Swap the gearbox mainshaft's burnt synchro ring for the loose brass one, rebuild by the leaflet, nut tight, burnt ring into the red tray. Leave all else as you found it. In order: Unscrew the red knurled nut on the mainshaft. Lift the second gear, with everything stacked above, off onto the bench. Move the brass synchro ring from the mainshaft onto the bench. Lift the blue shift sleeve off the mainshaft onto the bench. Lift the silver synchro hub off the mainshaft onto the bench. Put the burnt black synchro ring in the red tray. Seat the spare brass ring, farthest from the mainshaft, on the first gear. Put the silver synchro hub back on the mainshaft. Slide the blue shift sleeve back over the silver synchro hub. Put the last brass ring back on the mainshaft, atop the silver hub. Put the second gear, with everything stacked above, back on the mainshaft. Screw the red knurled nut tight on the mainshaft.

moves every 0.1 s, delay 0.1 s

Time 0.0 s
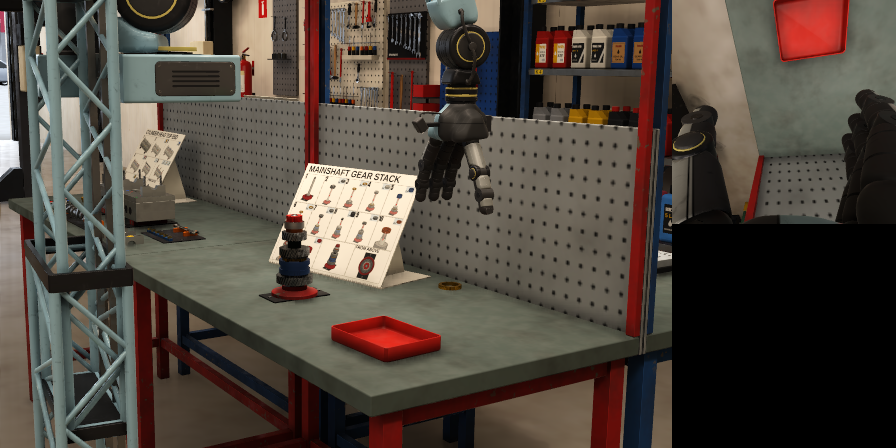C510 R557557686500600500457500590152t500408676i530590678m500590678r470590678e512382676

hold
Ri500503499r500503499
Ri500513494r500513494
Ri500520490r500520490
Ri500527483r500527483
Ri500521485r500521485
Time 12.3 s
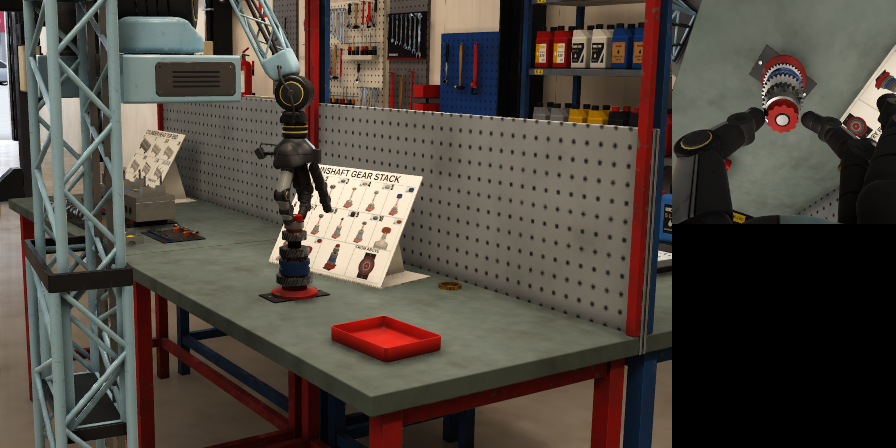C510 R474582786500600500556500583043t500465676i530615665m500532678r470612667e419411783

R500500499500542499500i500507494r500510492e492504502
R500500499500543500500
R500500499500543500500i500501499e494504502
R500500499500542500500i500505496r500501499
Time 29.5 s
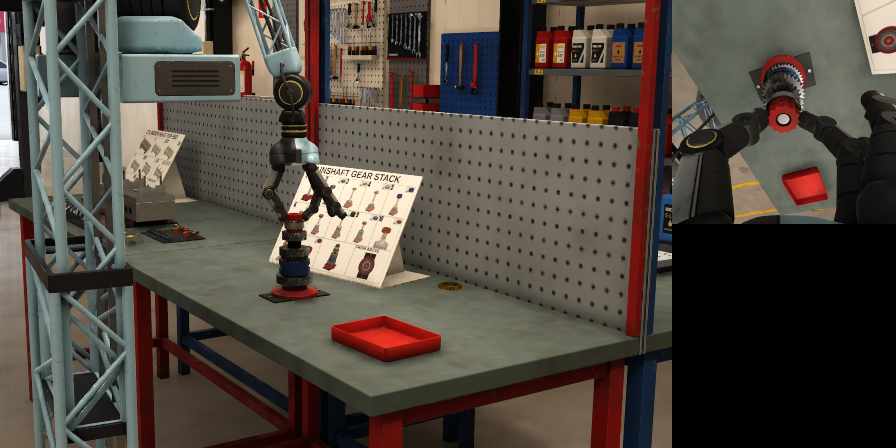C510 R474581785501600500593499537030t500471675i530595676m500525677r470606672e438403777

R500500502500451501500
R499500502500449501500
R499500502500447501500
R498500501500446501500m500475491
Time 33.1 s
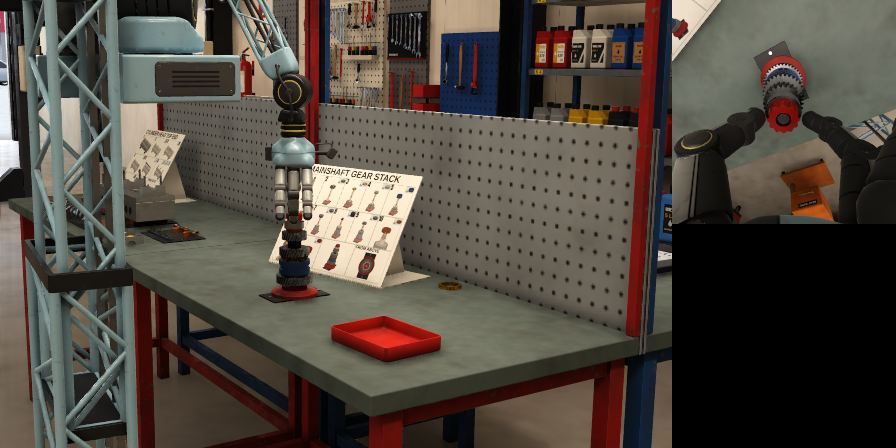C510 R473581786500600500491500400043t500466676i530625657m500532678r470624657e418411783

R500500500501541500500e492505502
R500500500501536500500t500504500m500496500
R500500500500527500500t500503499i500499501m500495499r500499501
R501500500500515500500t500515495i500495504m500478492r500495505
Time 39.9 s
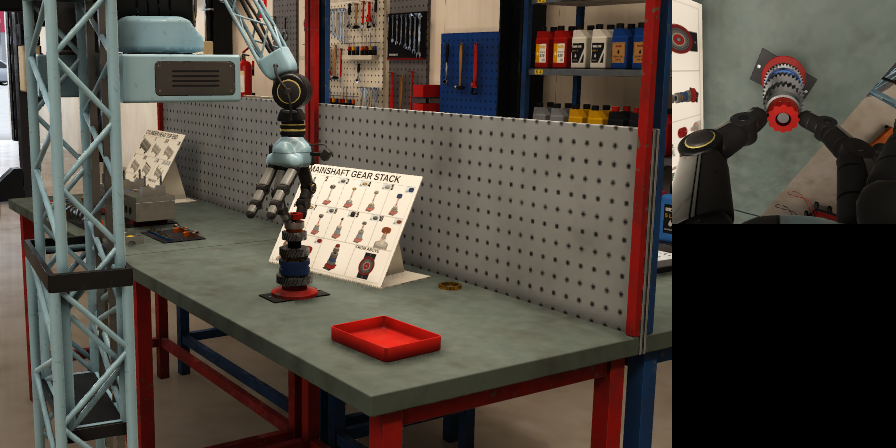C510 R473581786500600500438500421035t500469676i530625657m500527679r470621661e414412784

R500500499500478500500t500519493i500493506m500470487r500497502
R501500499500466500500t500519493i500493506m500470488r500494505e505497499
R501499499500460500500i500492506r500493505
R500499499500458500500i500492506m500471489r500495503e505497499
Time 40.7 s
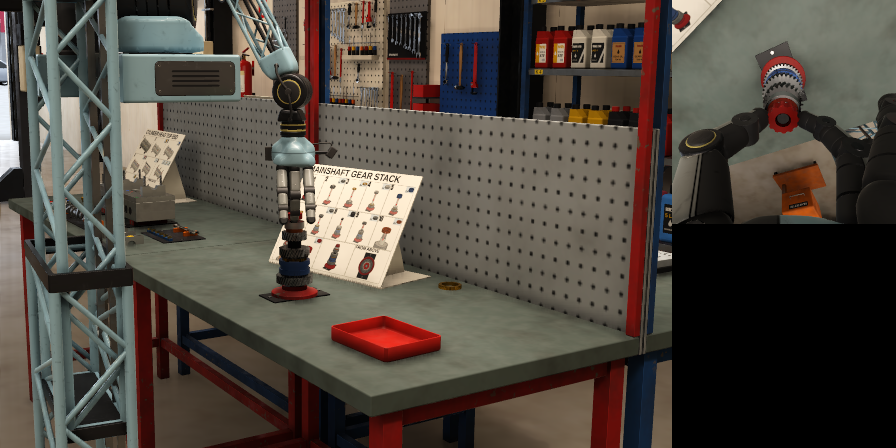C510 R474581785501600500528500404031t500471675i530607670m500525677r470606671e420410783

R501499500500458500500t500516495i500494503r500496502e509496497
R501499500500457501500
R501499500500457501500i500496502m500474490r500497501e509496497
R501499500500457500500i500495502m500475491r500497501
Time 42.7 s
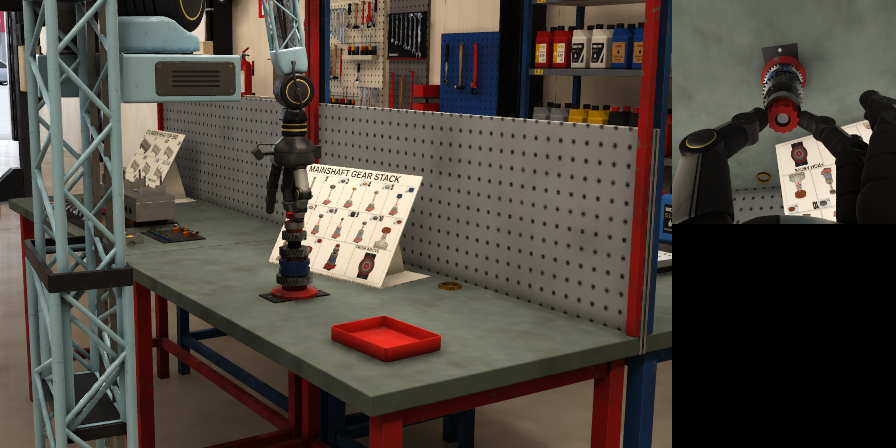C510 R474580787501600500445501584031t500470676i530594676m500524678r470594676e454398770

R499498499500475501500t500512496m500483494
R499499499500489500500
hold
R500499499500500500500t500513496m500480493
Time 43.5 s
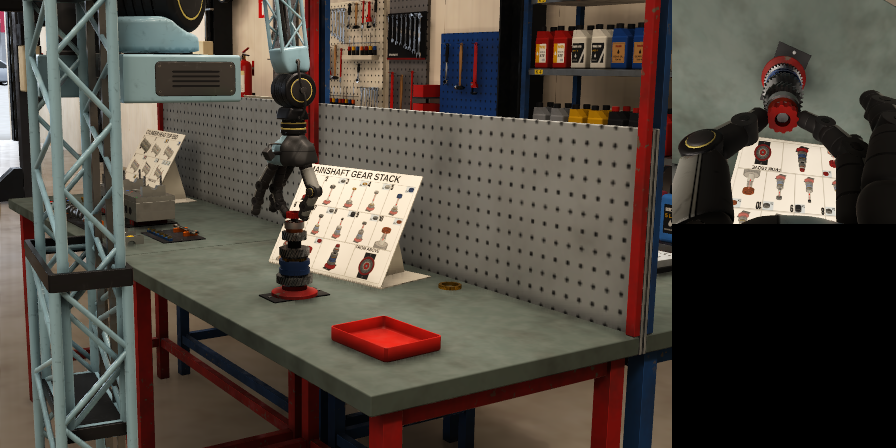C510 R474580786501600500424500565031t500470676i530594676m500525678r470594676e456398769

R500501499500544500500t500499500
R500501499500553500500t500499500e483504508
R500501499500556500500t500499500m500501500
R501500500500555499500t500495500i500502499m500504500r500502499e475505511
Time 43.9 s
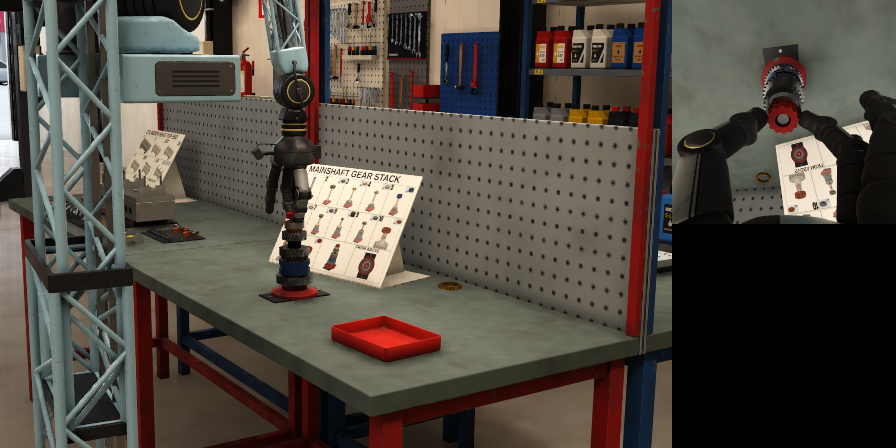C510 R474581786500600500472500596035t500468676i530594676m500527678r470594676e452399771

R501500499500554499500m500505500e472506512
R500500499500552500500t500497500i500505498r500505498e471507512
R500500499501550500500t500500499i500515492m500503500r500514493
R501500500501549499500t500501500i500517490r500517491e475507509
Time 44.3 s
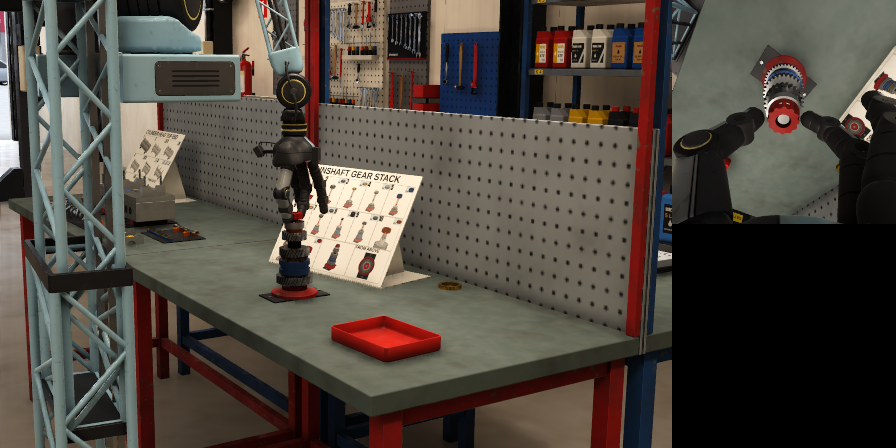C510 R474581786500600500556500583044t500464676i530598675m500531678r470598674e439402776

R501500499500547500500i500516490r500516490
R499500499500545500500i500514490r500515489
R500500500500544500500t500503500i500512490m500496500r500512490e481506506
R501499499500543499500t500505500m500495500r500508493
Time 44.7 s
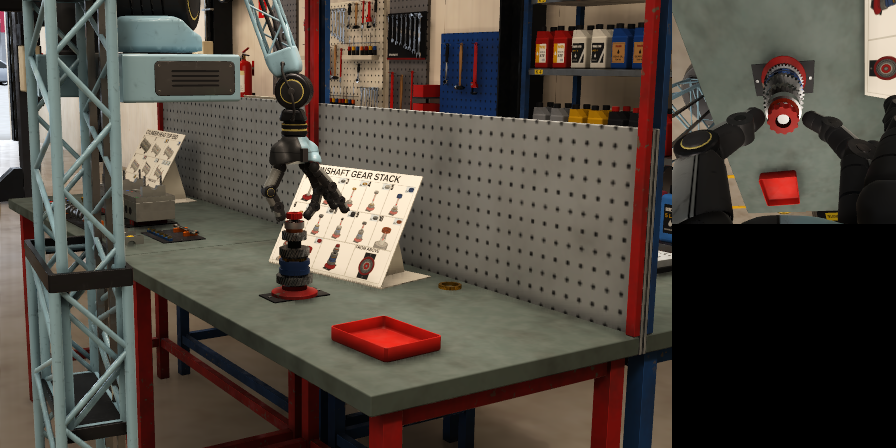C510 R474581786500600500596500528044t500465676i530619662m500532678r470619662e430405780

R499499499500542500500t500505500m500495500
R499500499500537500500t500505500m500496500e488505504
R501501499500530500500t500502500i500501500m500496499
R500500500500518499500t500511496i500498502m500481493r500498503
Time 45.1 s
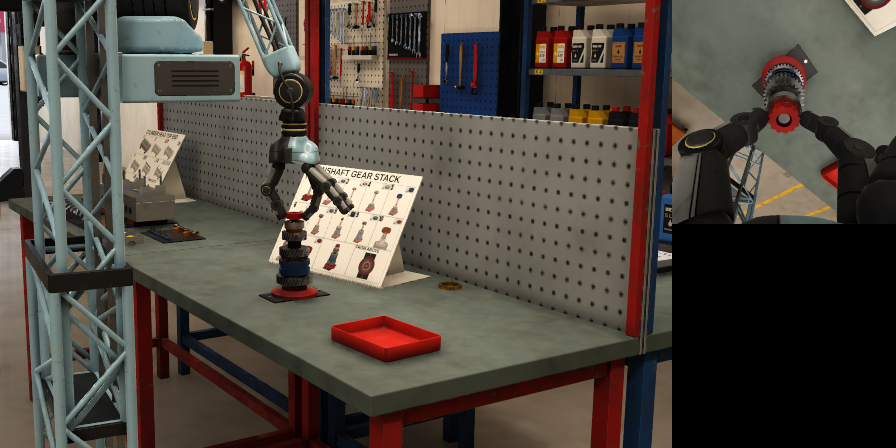C510 R474581786500600500597500476035t500469676i530624657m500528678r470624657e426407781

Rt500521492i500493506m500468486r500495504
R500499500500501500500t500523491i500493506m500466484r500493506
R500499500i500492506m500466485r500492506
Rt500521492i500492506m500467486r500492506
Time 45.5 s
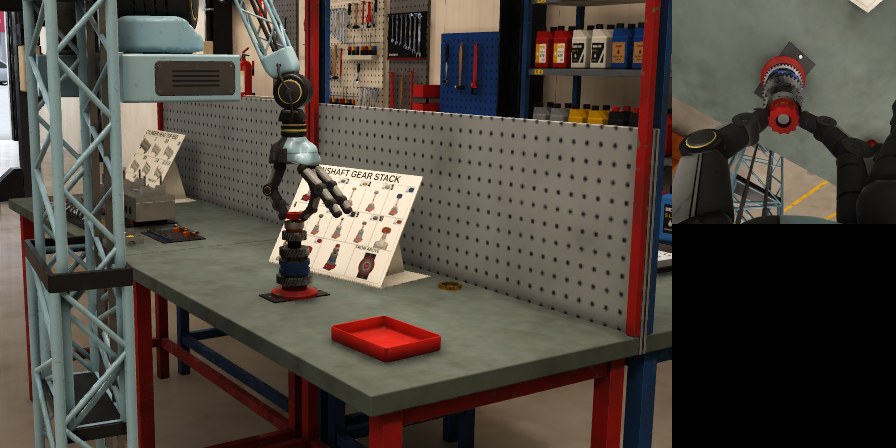C510 R474581786500600500592500461030t500471675i530619662m500525677r470619662e424407782

Rt500521493i500492506m500468487r500492506
Ri500492505r500492505
Rt500520493i500492505r500492505
R500498500i500492505m500469487r500492505
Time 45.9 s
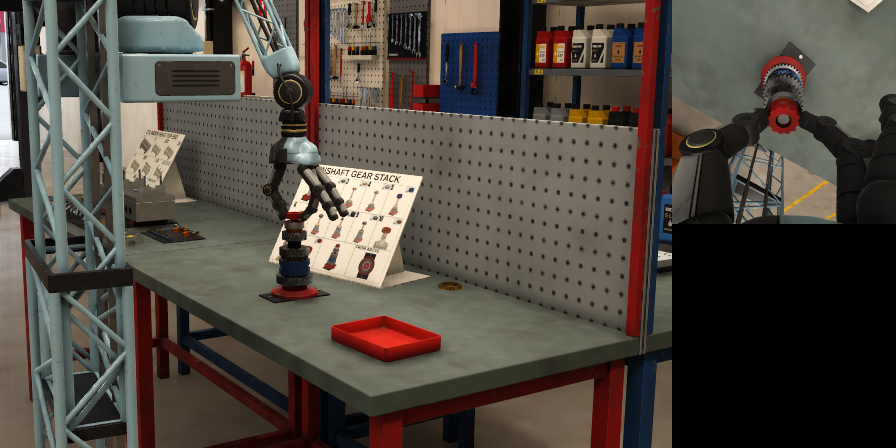C510 R474581786501600500592499461030t500472675i530608669m500525677r470609669e424407782

Rt500519494i500492505m500470488r500492505
Ri500492504m500471488r500492504
Rt500518494r500493503
Ri500496502m500472489r500494502
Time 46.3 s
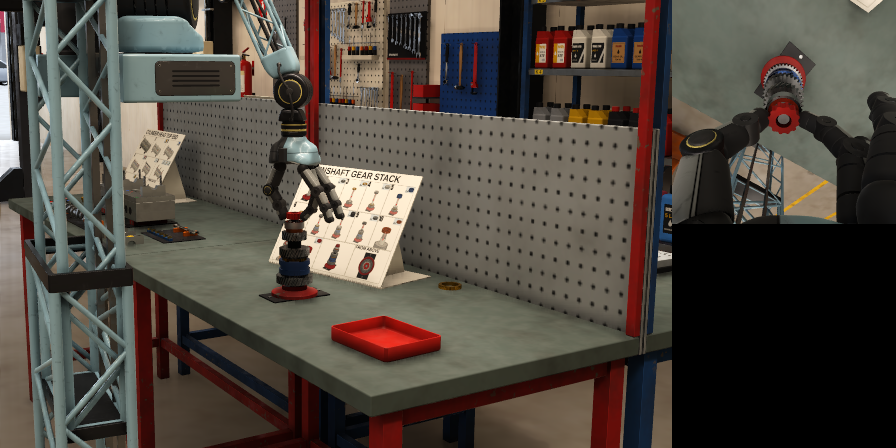C510 R474581786501600500592499461030t500472675i530599675m500525677r470599674e424407781

R500499499500495500500t500517495i500497501m500473490
R500499500500485500500m500474490
R501500500500474500500t500516494e506497498
R501500500500464500500t500516495m500475491
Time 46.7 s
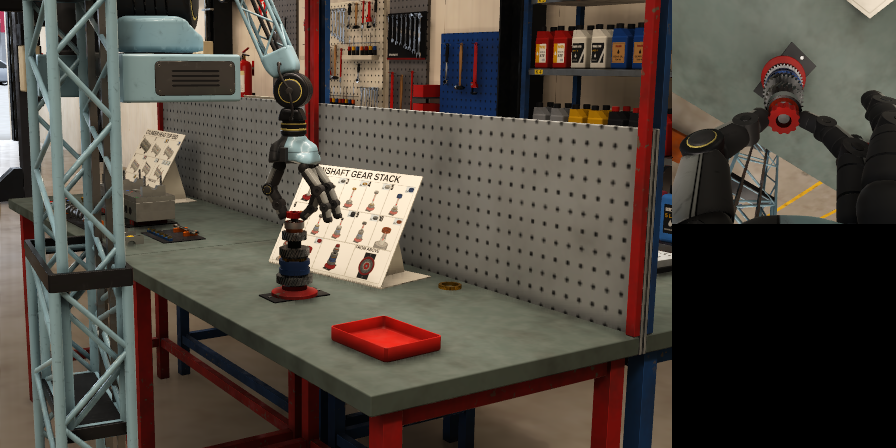C510 R474580786501600500597499474031t500472675i530595676m500525677r470594676e426406781

R500500500500458500500t500515495e513495496
R501499500500456501500
R500500500500455501500m500477491
R500500501500455500500t500514495e517494494
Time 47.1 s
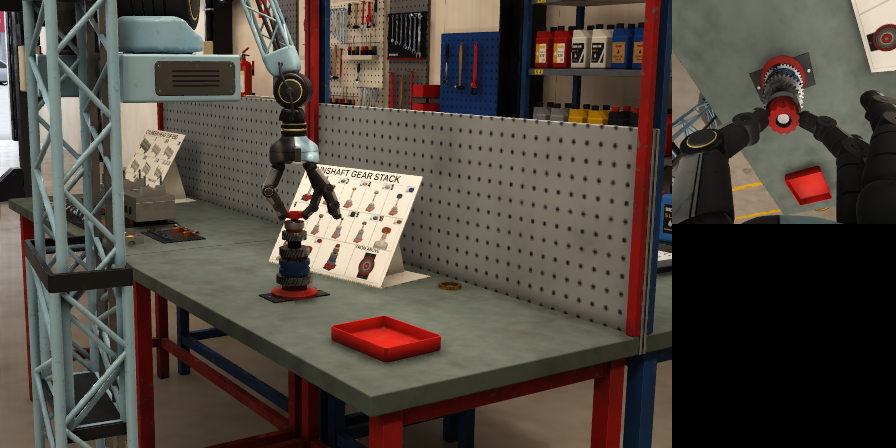C510 R474580786500600500594500534031t500471675i530595676m500525678r470594676e433404779

R500499501500454500500m500477492
R500499501499453500500m500478492
R500500501499451500500t500515495m500477491
R499500501500449501500e525493490
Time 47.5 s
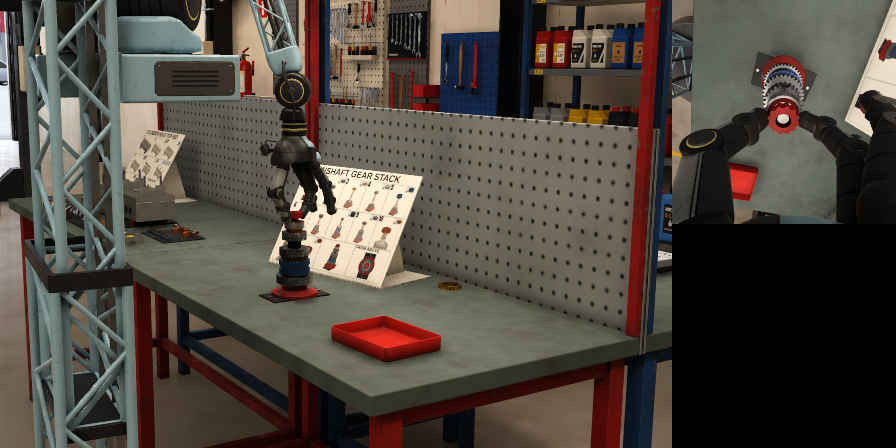C510 R474580786501600500551500586031t500471675i530595676m500525677r470594676e441401776

R499499500500449501500
R499499500500449500500t500516495m500475491
R499499500500449500500
R499498500500456501500
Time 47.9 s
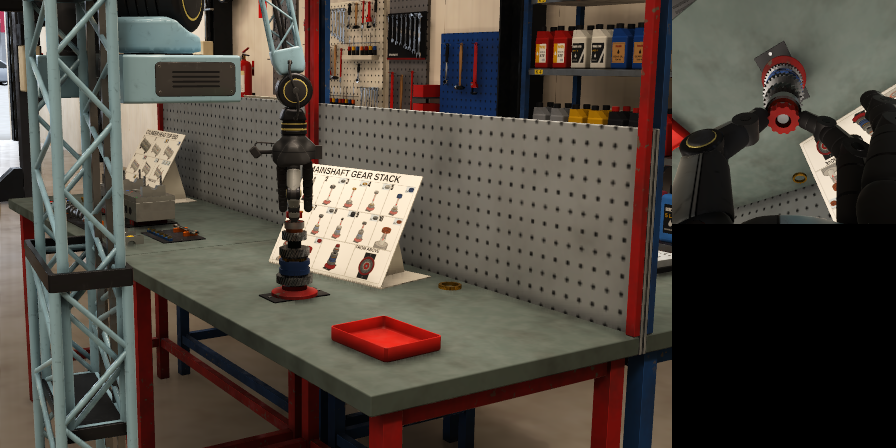C510 R474580786501600500488500599031t500471675i530595676m500525677r470594676e449399772

R499498500500466501500
R499498500500480500500
R499499500500492500500t500515495m500477492
hold
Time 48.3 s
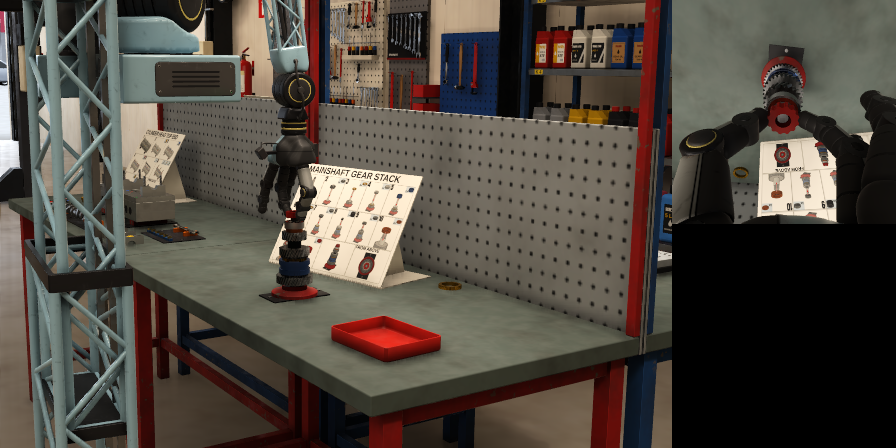C510 R474580786501600500440500580031t500471675i530595676m500525678r470594676e455398769

Rm500478492
Rt500514495m500485495
Rt500509498m500488496
R500499500500500500500t500493505i500498501m500502502r500499501
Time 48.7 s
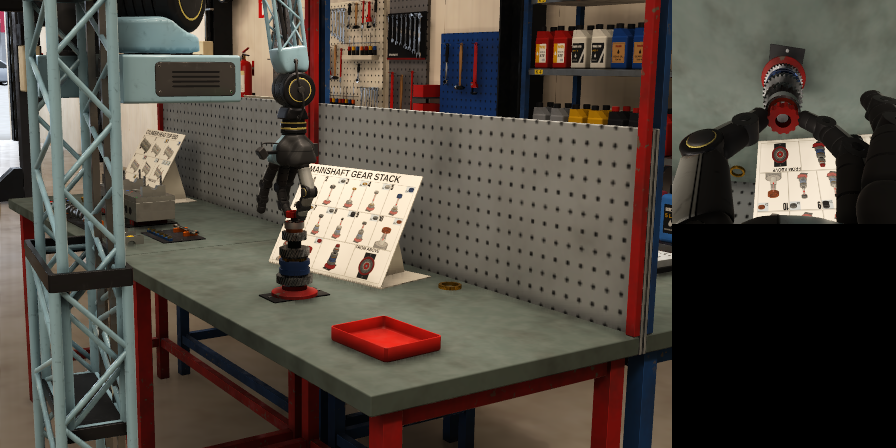C510 R474580786500600500440500580031t500471675i530595676m500525678r470594676e455398769

Rt500463508i500497502m500534507r500498502
R500500500t500446502i500496502m500555503r500497502
Rt500450496m500546500
Rt500468494m500528495r500498501
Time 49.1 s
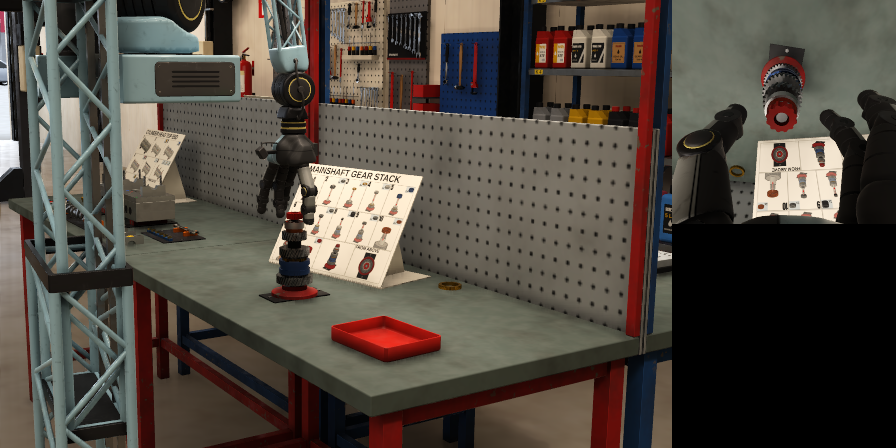C510 R474580787500600500439500580125t500425681i530591678m500573683r470592678e455398769

Rt500484495m500518494
Rt500491497m500512496
Rt500496498m500505498r500499500
R501500499500492500500t500501499i500496500m500497500r500496500
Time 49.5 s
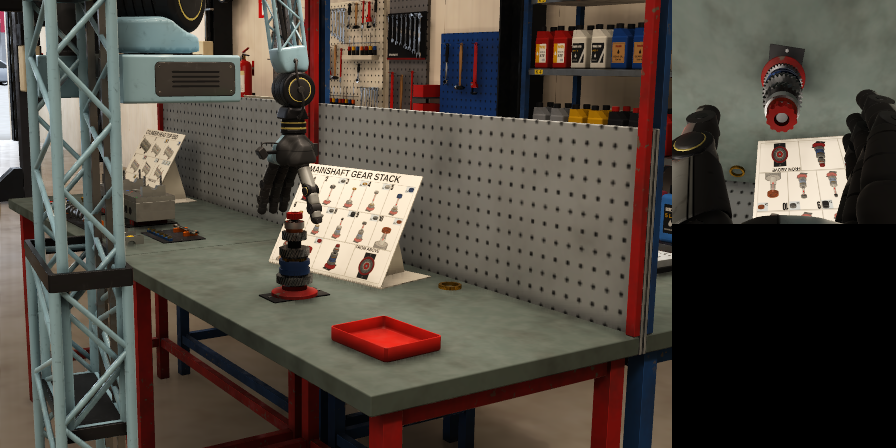C510 R474580787500600500440500580152t500409677i530591678m500589678r470591678e455398769

R501500499500479500500t500506499i500492500m500492500r500493500
R502499499500469500500t500509499i500490500m500491500r500491500
R502499498500466500500t500510499i500490499m500490499r500490499
R501500498500475500500t500509499i500490499m500490499r500490499
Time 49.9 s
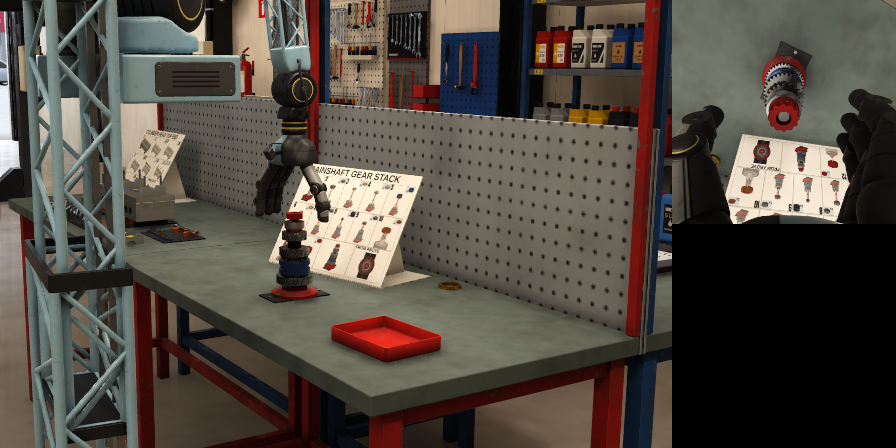C510 R474579786501600500414500551136t500418676i530579678m500578679r470579678e458397768

R500500499500489500500t500508500i500490500m500490500r500490500
R500500500t500506500i500490500m500490500r500490500
Rt500506500i500490500m500489500r500489500
Rt500507500i500489500m500489500r500489500
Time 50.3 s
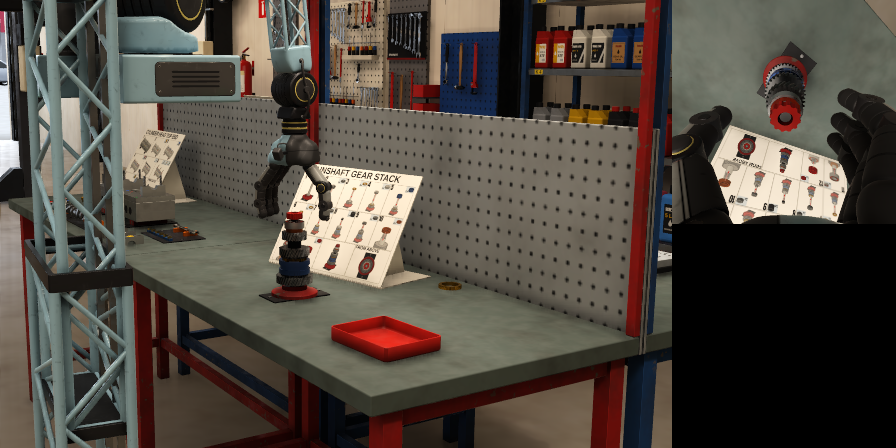C510 R474580786501600500409500542115t500427676i530566678m500564678r470566678e459397767

Rt500508500i500489500m500489500r500489500
Rt500509499i500494500m500495500r500495500
R500501499t500509500i500494500m500496500r500495500
Rt500510500r500496500
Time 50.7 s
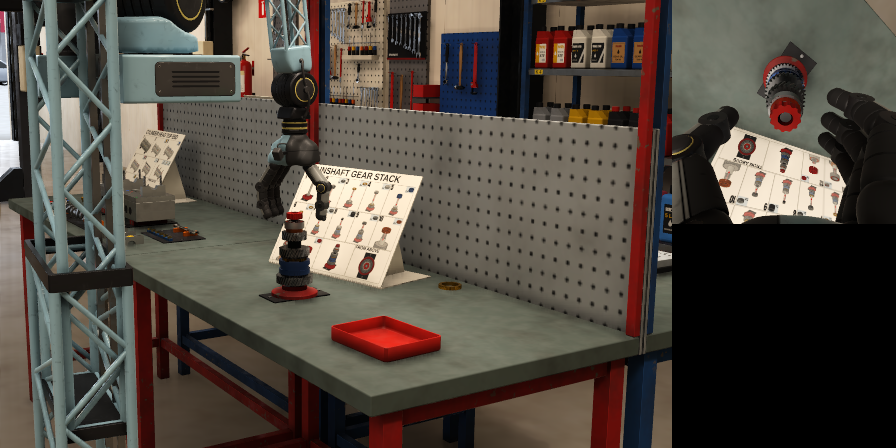C510 R474580786501600500409500542096t500436676i530556678m500555678r470557678e459397767

Rt500501500m500497500r500497500
Rt500512500i500492500m500491500r500491500
Rt500501500i500499500m500499500r500499500
R500501500t500503500i500501500m500502500
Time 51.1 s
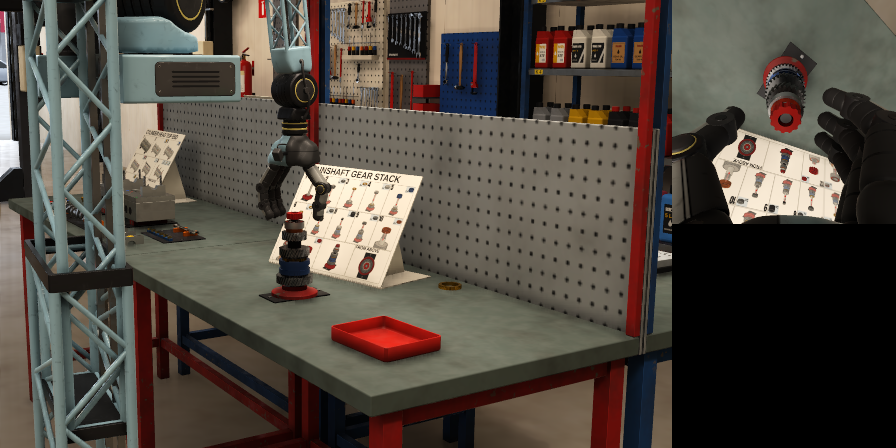C510 R474580786501600500409500542084t500443676i530550678m500550678r470551678e460397767

R500507500
R501516501t500501500i500502500
R502531501
R502541501500500501500
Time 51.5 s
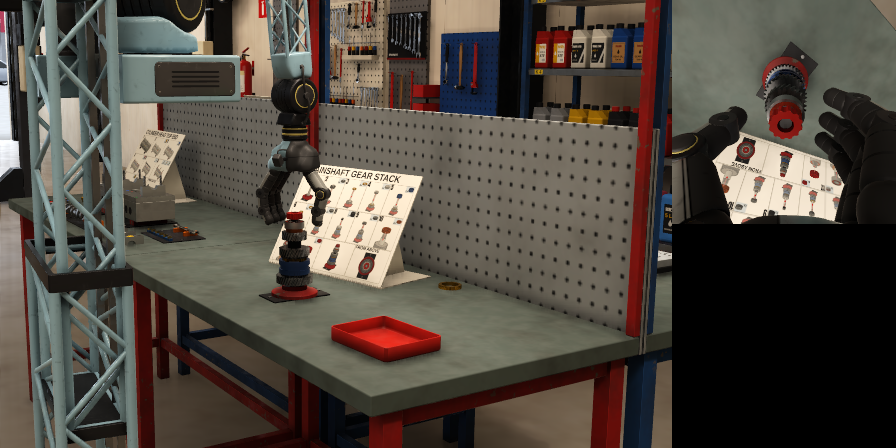C510 R475587786501600500409501542086t500444676i530553678m500553678r470553678e463404770

R501543500
R501536500t500502500i500498500m500498500r500498500
R499525499t500505500i500495500m500495500r500495500
R499515500i500495500r500495500
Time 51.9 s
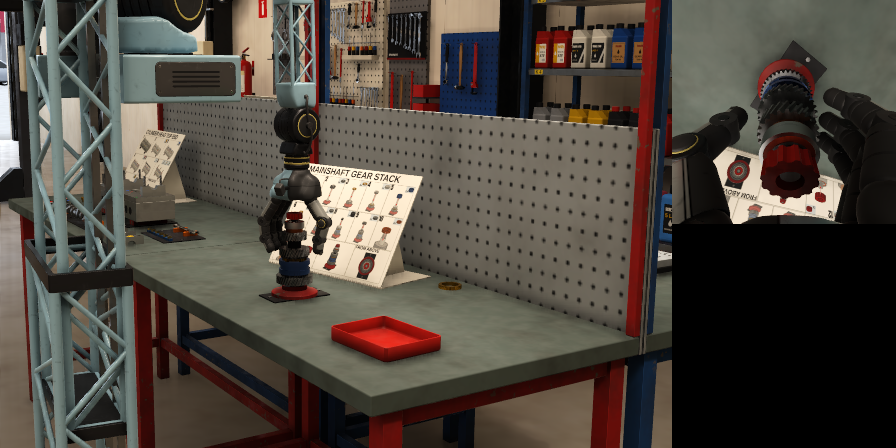C510 R475602786500600500409500542083t500445676i530551678m500551678r470551678e469418775

R500507500500500500500t500504500i500495500m500495500r500495500
Rt500505500i500496500m500496500r500496500
Rt500501500i500499500m500499500r500499500
Rt500507499i500497500m500496500r500497500
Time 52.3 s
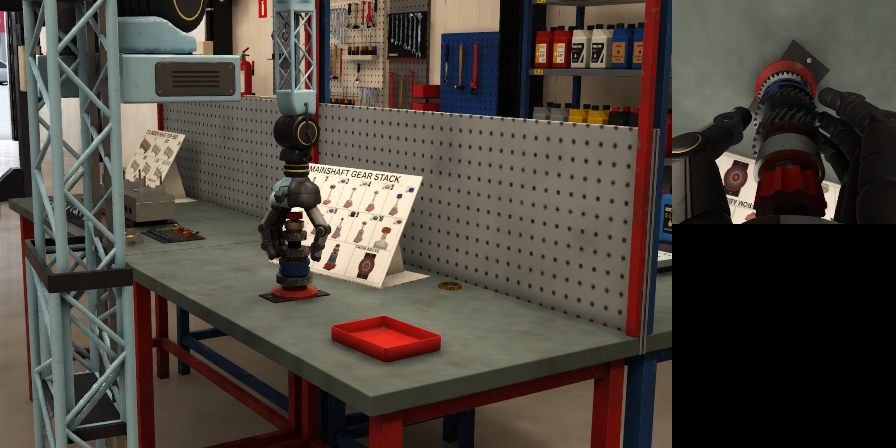C510 R475604786500600500409500542075t500450676i530547678m500548678r470547678e470420776

Rt500517497i500492499m500491499r500492499
Rt500528494i500486498m500485498r500486498
Rt500527493i500486498m500484497r500486498
Rt500530492i500484498m500475496r500484498
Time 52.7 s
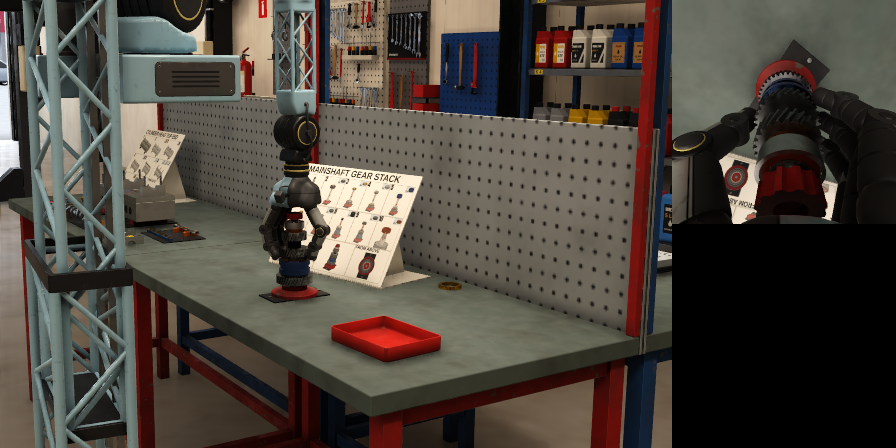C510 R475604786500600500409500542064t500460675i530538677m500547678r470536677e470420776

Rt500529491i500483497m500472495r500488498
Rt500529491i500483497
Rt500530491
Rr500492498
hold
R499496500
R499491500
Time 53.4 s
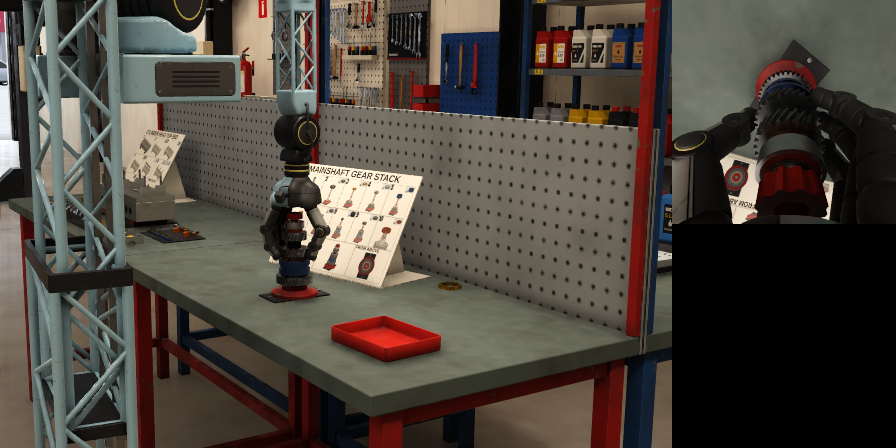C510 R475604786500600500409500542063t500460675i530537677m500546678r470531676e470420776

R500485500
R500477499
R500468499
R500455500e478463489
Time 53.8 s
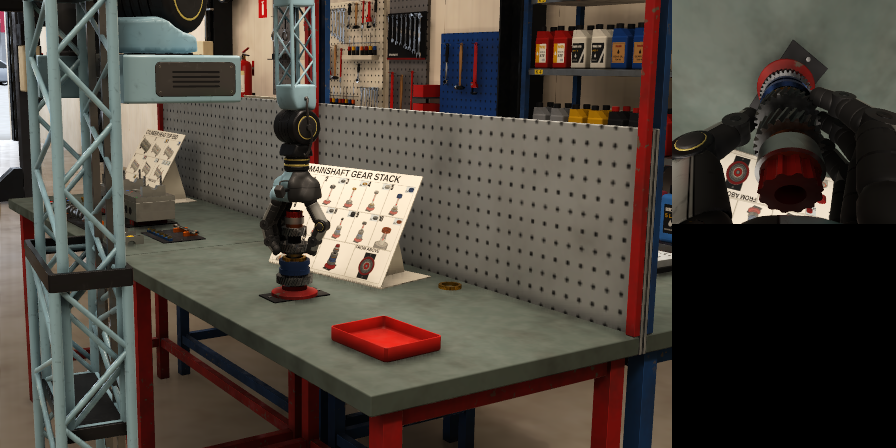C510 R475598786500600500409500542063t500460675i530537678m500546678r470531676e467412773

R500447500
R499445500
R500447500
R500451501
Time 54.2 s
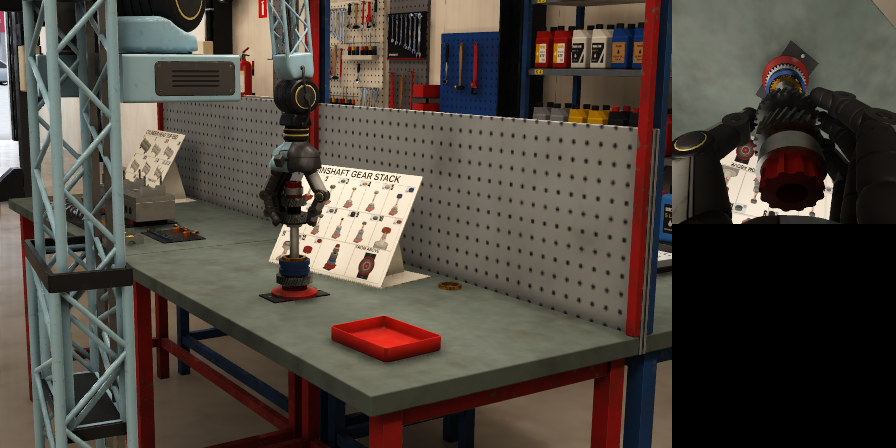C510 R475578786500600500409500542063t500460675i530537678m500546678r470531676e457394766

R499460503
R496471507
R494486513e478497503
R491499520e481507511
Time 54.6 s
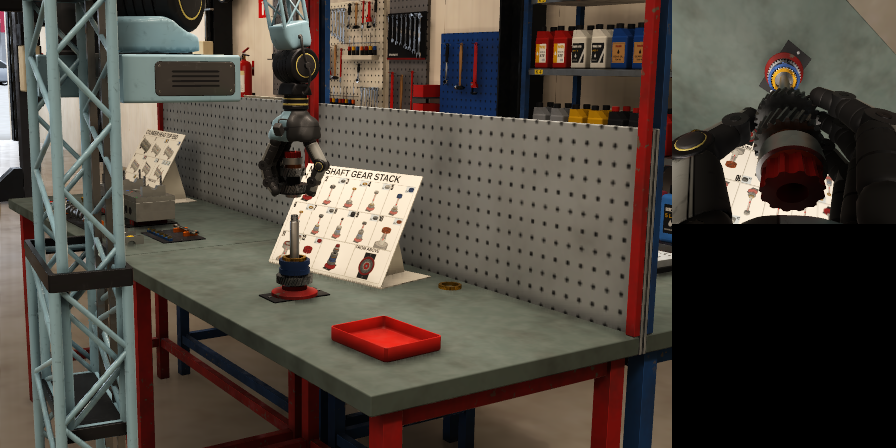C510 R474564788500600500409500542063t500460675i530537678m500546678r470531676e449386762

R489512526e484519519
R486521530
R484526533
R483527535
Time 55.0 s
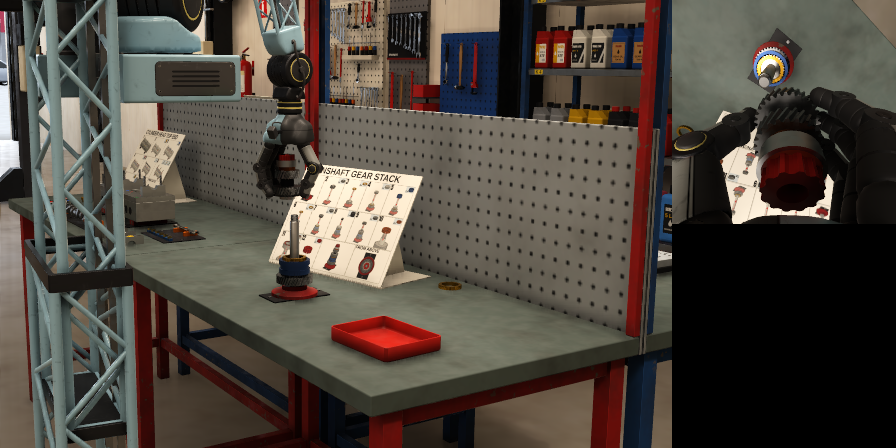C510 R470570798500600499409500542063t500460675i530537678m500546678r470531676e444392769

R483528536
R483528536
R483528536e482536522
R484529534e481537521
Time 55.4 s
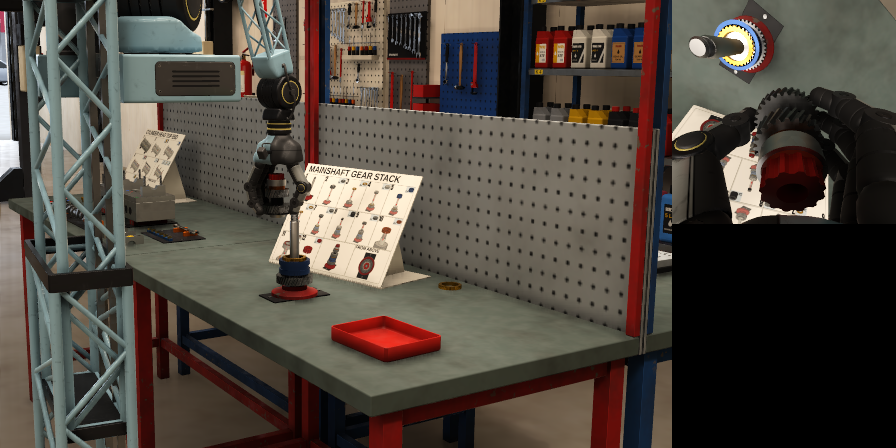C510 R461585815500600499409500542063t500460675i530537678m500546678r470531676e435411782

R486534529
R490539522
R495544511
R498544504
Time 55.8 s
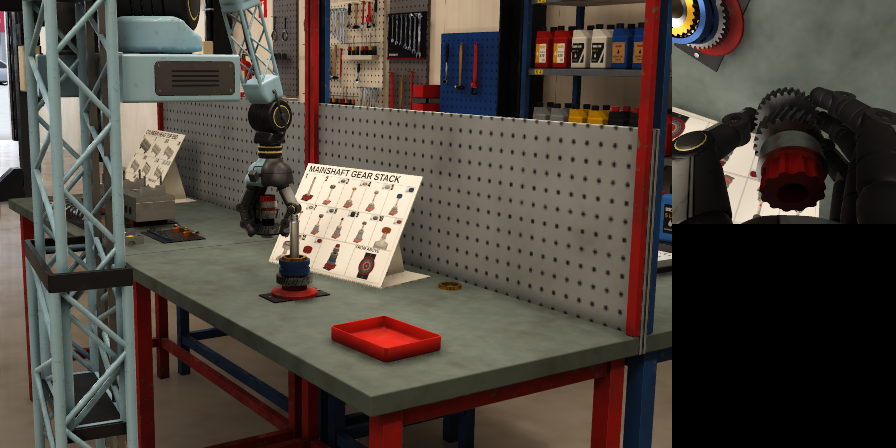C510 R456600825500600499409500542063t500460675i530537678m500546678r470531676e431424788

R499541499
R501535499e507533507
R500526499e505526505
R500518499
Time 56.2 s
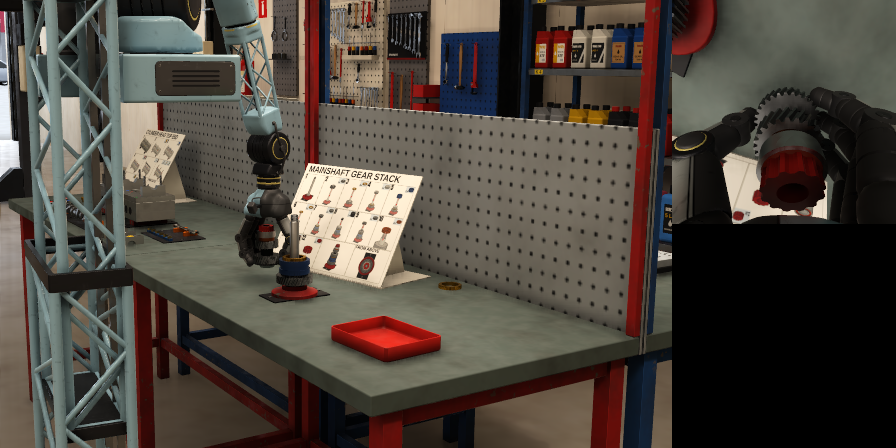C510 R456620827500600499409500542063t500460675i530537678m500546678r470531676e433444793

R500510499
R501509498t500522494i500488497m500481497r500495499
Rt500506499i500497500m500494500r500499500
Rt500499500i500501500m500501500r500501500
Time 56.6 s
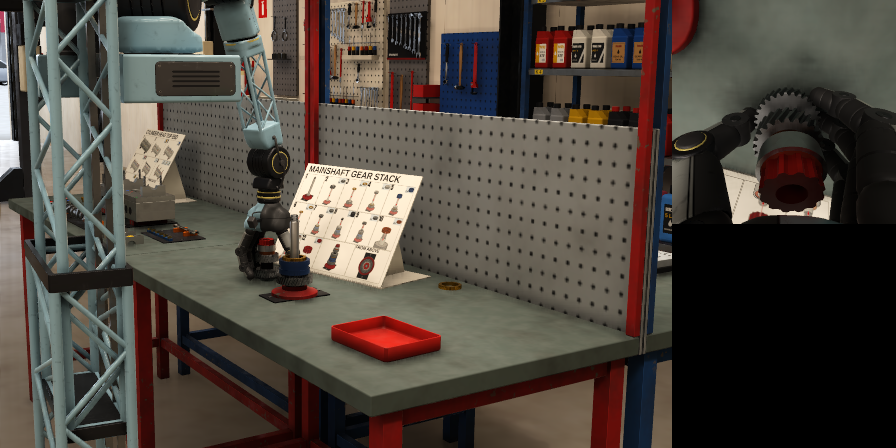C510 R456625827499600500409500542064t500460675i530537677m500546678r470531676e435448794

R500501499
Ri500501500m500501500r500501500
Rt500499500i500501500r500501500
Rt500497500i500503500m500503500r500504500
Rt500493500i500509500m500507500r500512501
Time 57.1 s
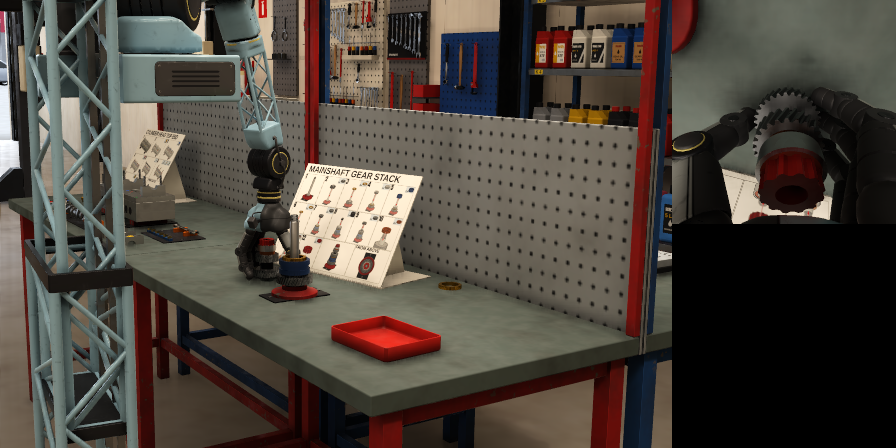C510 R456625827499600500409500542068t500457675i530540678m500548678r470533676e435448794

Rt500491500i500510500m500510499r500519501
R500500500t500492501i500510501m500507500r500515502
Rt500485504i500522502m500512502r500527502
Rt500472504i500544498m500522502r500543498
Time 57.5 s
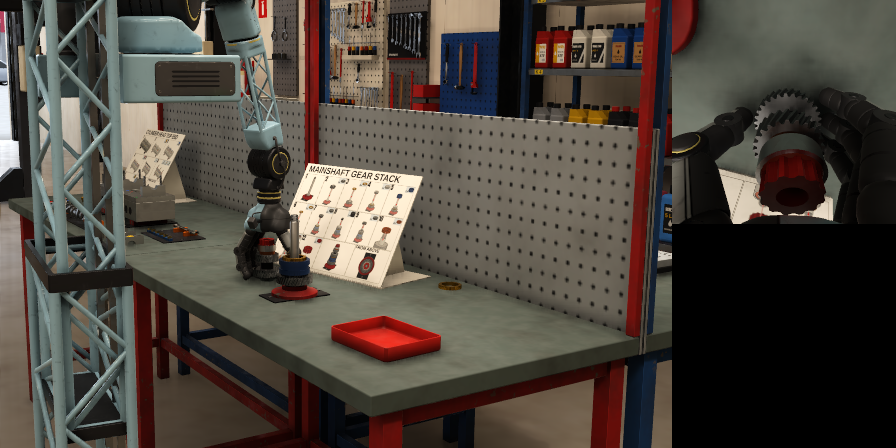C510 R456626827499600500409500542086t500448676i530551679m500557678r470550678e435447794

Rt500464500i500555489m500527500r500560487
Rt500473498i500551479m500523498r500547484
Rt500483497i500531482r500527486
Rt500491497i500517487r500515489
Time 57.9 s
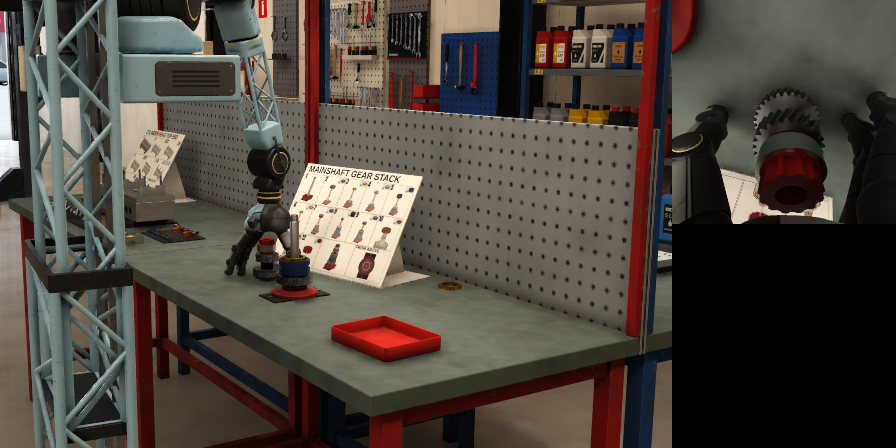C510 R455626827500600500409500542151t500414678i530613666m500587679r470612667e435448794

Rr500510492
Rr500507494
R500496500t500502500m500496500
R500489499501500499500t500507500m500493500
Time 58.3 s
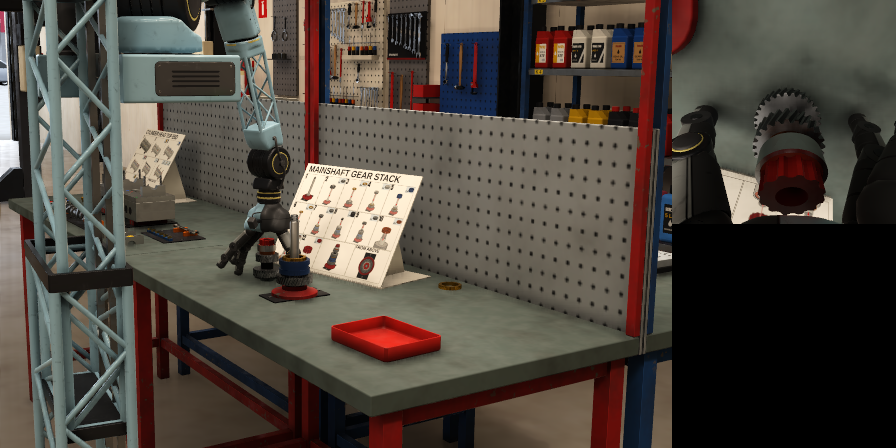C510 R456626827500600500409500542152t500408676i530624657m500590678r470624658e435447794

R500477499503500498500t500510500m500491500
R500464499504500498500t500510500m500491500
R500452499505500498500t500510500m500490500
R500446499506500497500t500508500m500490500
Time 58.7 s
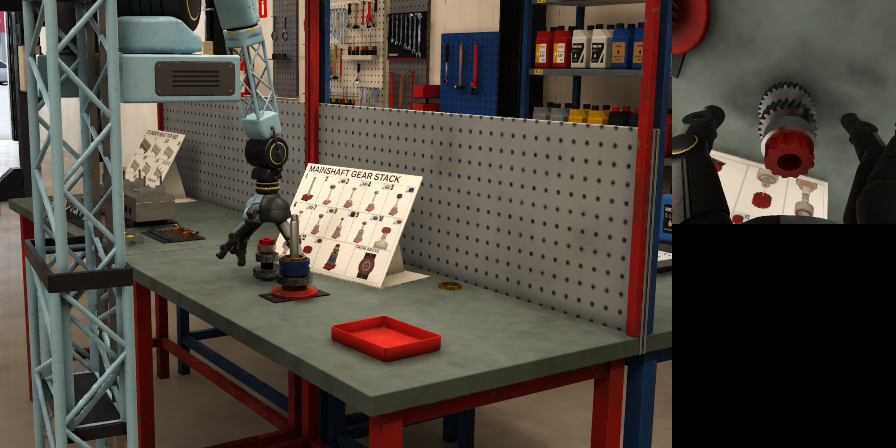C510 R456614827502600504409500542135t500419676i530624657m500578679r470625657e436433790

R500444498506500497500t500507499m500490499
R500444496506500497500t500506499m500489499
R504449488506500497500t500506500m500489500
R511459475505500497500t500507500m500489500
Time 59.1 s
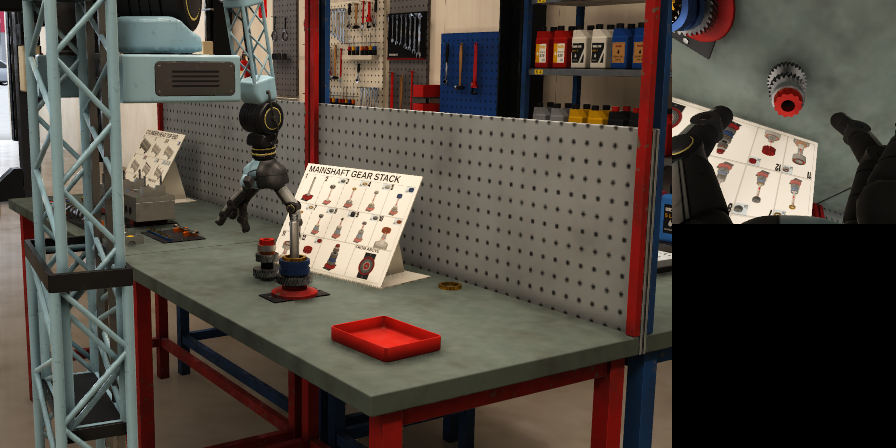C510 R456591826506599514409500542113t500428676i530624657m500564678r470625657e438410781

R518470462505500497500t500508500m500489500
R521479455505500497500t500509500m500489500
R522484452506500498500t500509500m500489498e550479471
R522486451506500498500t500509500m500489493e551483469
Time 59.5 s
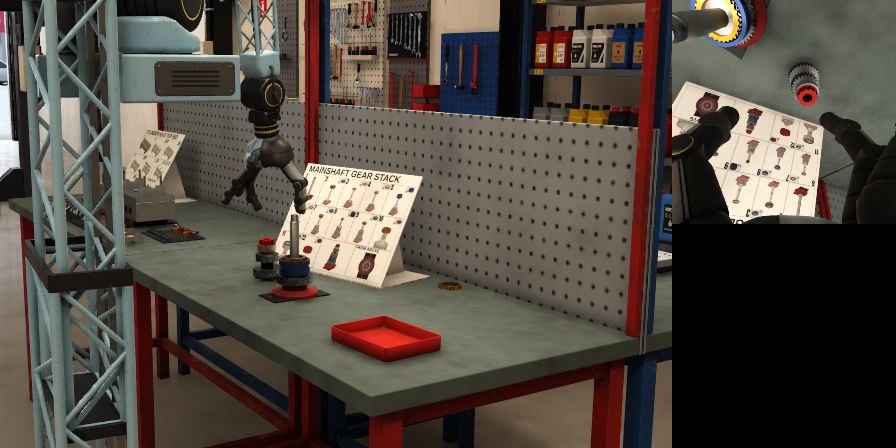C510 R463579810511597522409501542091t500436676i530625657m500551678r470625657e454398770

R521488452506500498500t500509500m500491491
R520495456505500498500t500509500m500495493
R516508466504500498500t500509499m500496493
R510527479t500510495
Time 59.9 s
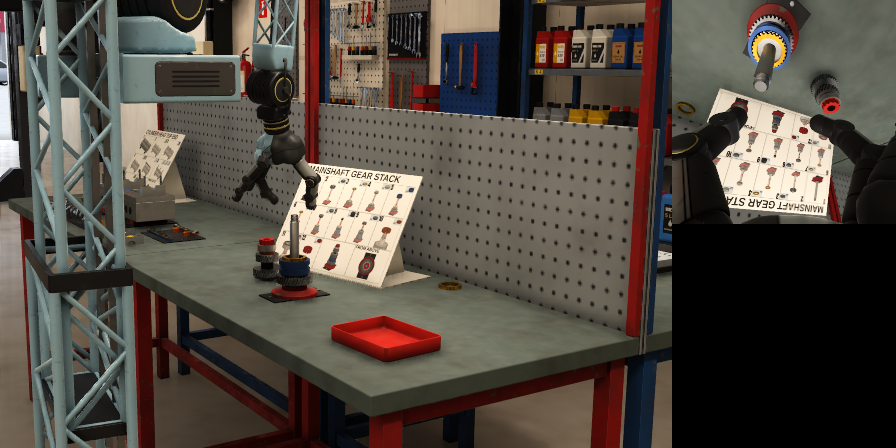C510 R472575791514594530409500542070t500446676i530625657m500539668r470625657e473396760

R504541490t500511490
R502547496t500508490e522548518
R500542498t500504492
R500530499t500503496m500498499
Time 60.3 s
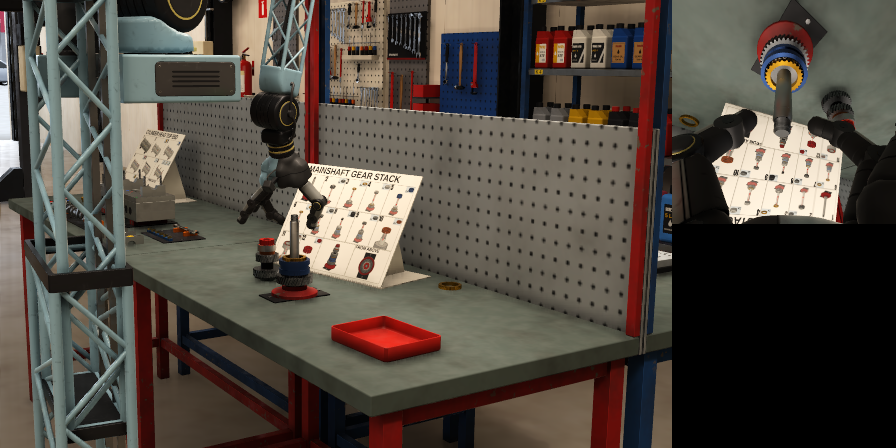C510 R474592787515594530409500542055t500459667i530625657m500537665r470625657e481414767

R500516499t500504502i500497503m500490497r500496504
R500506500t500499500i500501500m500501500r500500501
Rt500499498i500501500m500503501
Rt500499497r500501499
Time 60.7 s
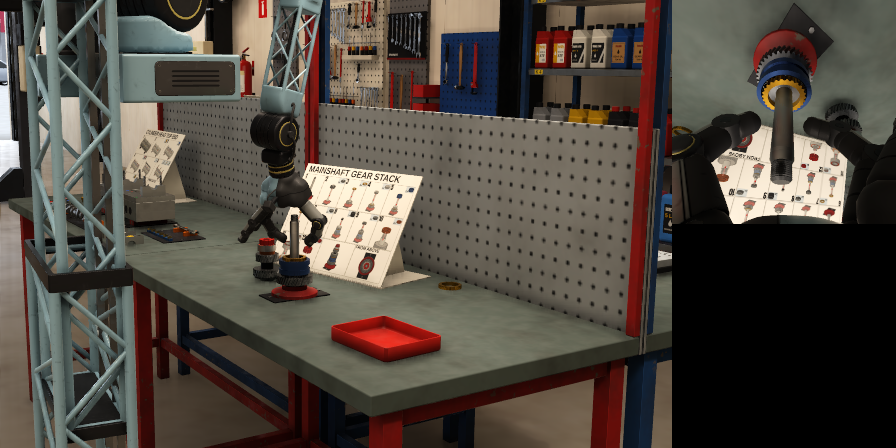C510 R474598787515594531409500542049t500462664i530624657m500534663r470624658e483419768

hold
R500502500m500501500r500502498
R500507500i500502498
R500513499
